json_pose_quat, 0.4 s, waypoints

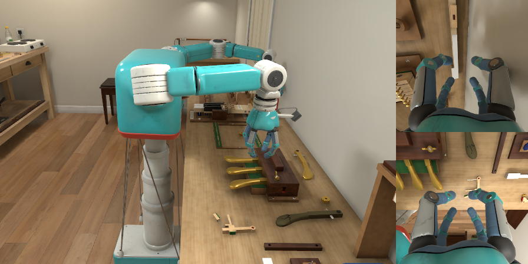R 363 -525 1069, -1 0 -100, -70 -71 0, 36, tips 0 -25 123, 25 0 123, 0 24 123, -24 0 123. L 633 371 964, 26 0 -96, 67 72 18, 49, tips 0 32 124, 31 0 123, 0 -31 123, -31 0 123. Base. Camera 181 -1276 1460, 1 91 -41, 100 0 2
{"right": {"position": [0.363, -0.525, 1.069], "rotation": [0.000, -0.925, 0.380, 0.004], "gripper": 0.036, "thumb": [0.000, -0.025, 0.123], "index": [0.025, 0.000, 0.123], "middle": [0.000, 0.024, 0.123], "ring": [-0.024, 0.000, 0.123]}, "left": {"position": [0.633, 0.371, 0.964], "rotation": [0.123, 0.373, 0.918, 0.049], "gripper": 0.049, "thumb": [0.000, 0.032, 0.124], "index": [0.031, 0.000, 0.123], "middle": [0.000, -0.031, 0.123], "ring": [-0.031, 0.000, 0.123]}, "base": [0.000, 0.000, 0.000]}

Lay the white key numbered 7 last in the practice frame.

{"right": {"thumb": [0.000, -0.024, 0.123], "middle": [0.000, 0.025, 0.123], "ring": [-0.025, 0.000, 0.123]}, "left": {"position": [0.637, 0.370, 0.869], "rotation": [0.121, 0.377, 0.917, 0.051], "thumb": [0.000, 0.032, 0.123], "index": [0.032, 0.000, 0.123]}}
